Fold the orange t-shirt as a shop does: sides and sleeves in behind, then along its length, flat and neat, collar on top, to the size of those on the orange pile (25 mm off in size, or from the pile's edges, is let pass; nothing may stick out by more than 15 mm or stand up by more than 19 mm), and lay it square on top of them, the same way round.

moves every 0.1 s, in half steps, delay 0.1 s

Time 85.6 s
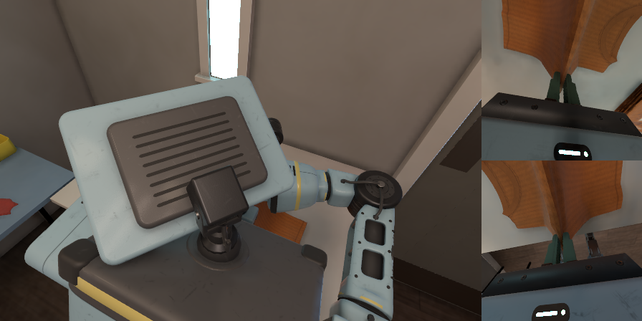C545 R498681350500600500592500460007e575618339 L522680404499600500408499540008e446624394

R484478507 L483478509
R485480505 L486480508
R485482505 L487482506
R488484505 L488484505
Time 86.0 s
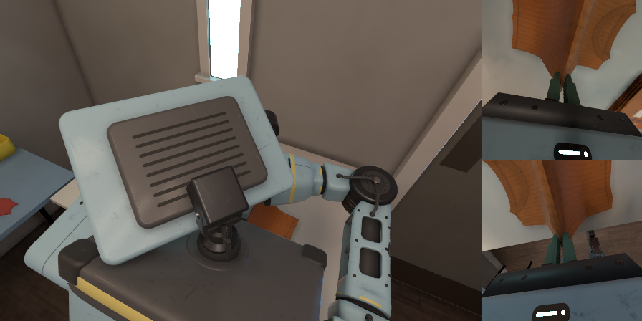C545 R495676351500600500592500460007e571615339 L518675406499600500408499540008e443622395

R491486504 L491486504
R494490503 L494488503
R496494502
hold
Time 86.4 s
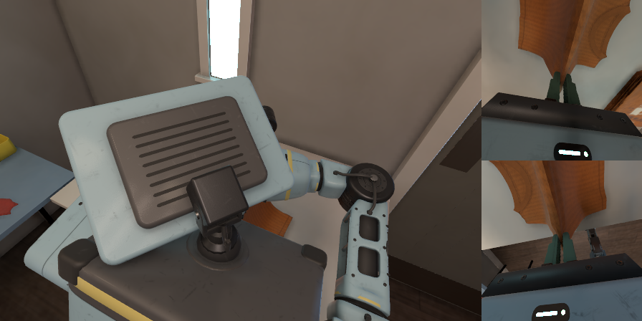C545 R493673352500600500592500460007e569614340 L516672407499600500408499540008e441620395

hold
hold
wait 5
R500494500 L502494501
R500488500 L502488501
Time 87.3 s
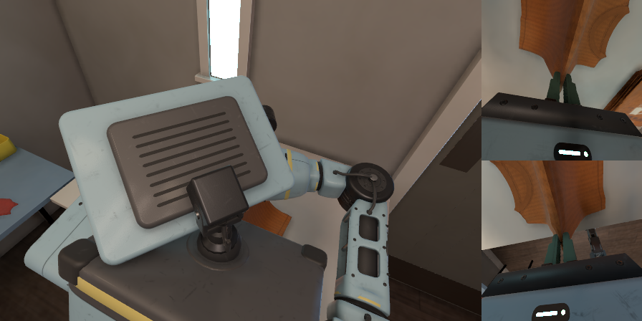C545 R492672353500600500592500460007e569614340 L516672407499600500408499540008e441620395

R502484501 L503484502
R502484501 L504482500
R502482501 L504480500501500498500
R502480501 L503480502
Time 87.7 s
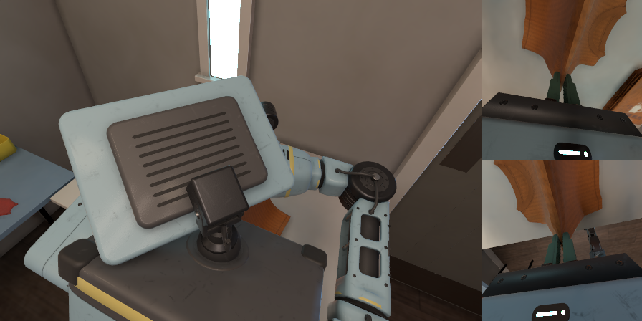C545 R493669353500600500592500460007e569612339 L517668407499600500408499540008e442619395

R502478501 L503478502
R503478502 L505476503
R505476503 L505474503e503482495
R505474503 L504474505
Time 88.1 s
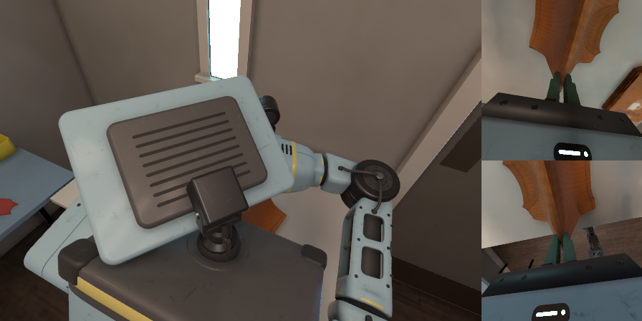C545 R494664353500600500592500460007e569610339 L518663408500600500408500540008e442617394

R505472503 L503472506
R507474504498500499500 L504472505
R510470503498498499500 L503470506501498498500
R510468503500494500500 L503470506501496498500
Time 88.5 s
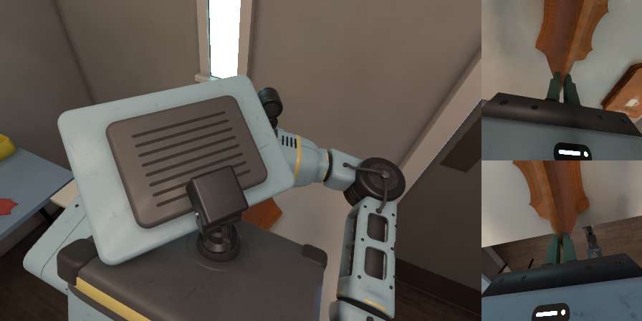C545 R495658354500600500592500460007e570607338 L519657409500600500408500539008e444614393

R514468503500492500500 L503466511500490500500
R518466505500488500500 L502464513500488500500
R525466505500486500500 L501466514500486500500
R528466504500486500500 L500466516500486500500
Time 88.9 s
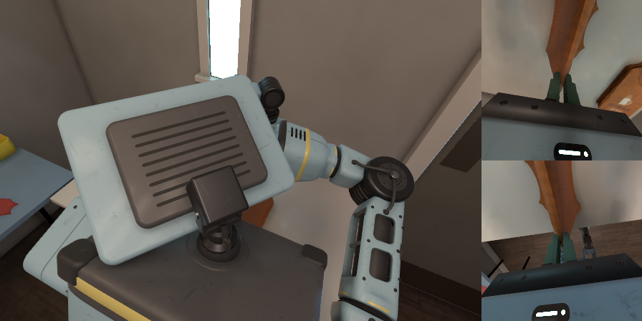C545 R498651355500600500594500467007e572605336 L519650411500600500405500533008e445610392

R529466505500486500500 L500468516500486500500
R530470503500486500500 L497470514500486500500e505476491
R531474502500484500500 L493474512502484501500e501482494
R530478501500480500500 L491476511502480501500e500486496
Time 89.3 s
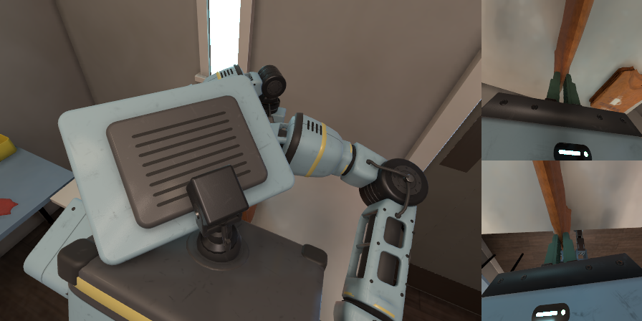C545 R505644356500600500597500478007e577603333 L518643414500600500402500522008e447607391

R533482503501478498500 L490482510500478500500
R535482504501476498500e524480479 L487482511500476500500
R535484504498474499500e526474474 L482486508500474500500
R536484505500474500500e524486479 L480484507500474500500
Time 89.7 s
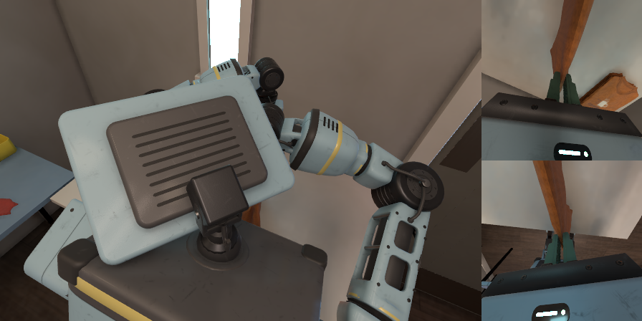C545 R512640357500600500600500495007e582601330 L516639416500600500400500505008e447604390

R535488506500476500500e525492480 L478486506500474500500
R535488508500476500500e522484478 L476488505500474500500
R532486509500474500500e517488482 L475488504500474500500
R526490510500474500500 L476492502500474500500
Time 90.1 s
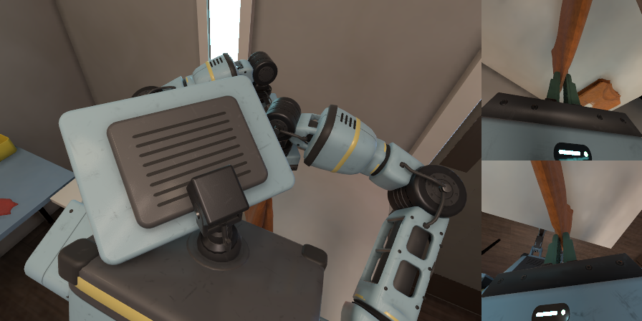C545 R520637359500600500599500514007e587598325 L511636417500600500401500485008e442602390

R524492511500474500500 L477494501500476500500
R521494512500474500500e507494492 L477492501500476500500
R517496510500476500500e504484489 L472494496500474500500
R517494510500476500500e506490490 L467492493500474500500
